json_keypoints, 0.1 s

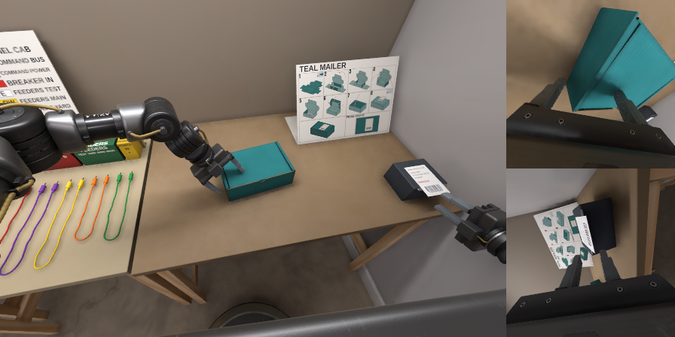R 365 -578 95, 94 7 -33, -33 -2 -94, 34. L 536 26 66, 0 -47 -88, 45 -79 42, 94. Base. Camera 125 -8 610, 63 -7 -77, -11 -99 0
{"right": {"points": [251.9, -586.1, 134.0, 373.9, -577.2, 120.3, 356.2, -578.5, 69.2]}, "left": {"points": [536.0, 81.8, 171.9, 561.5, -19.2, 89.6, 510.1, 70.3, 42.2]}, "base": [0.0, 0.0, 0.000]}

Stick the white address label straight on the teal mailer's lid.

{"right": {"points": [260.1, -609.0, 108.4, 382.7, -600.1, 106.7, 370.1, -601.0, 54.0]}, "left": {"points": [537.0, 79.8, 168.2, 560.8, -19.5, 83.7, 509.5, 70.2, 38.9]}}
